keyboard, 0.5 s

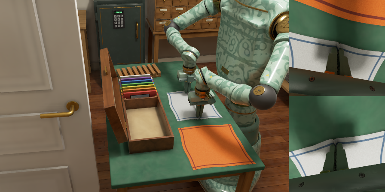R 234 823 1293, 1 100 -1, 99 0 13, 2. L 263 823 1083, 0 100 1, -99 0 -13, 2. Base. Camera 1657, 0 55 83, 100 0 0

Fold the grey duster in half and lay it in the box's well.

R> r3 x2 L> r3 x1
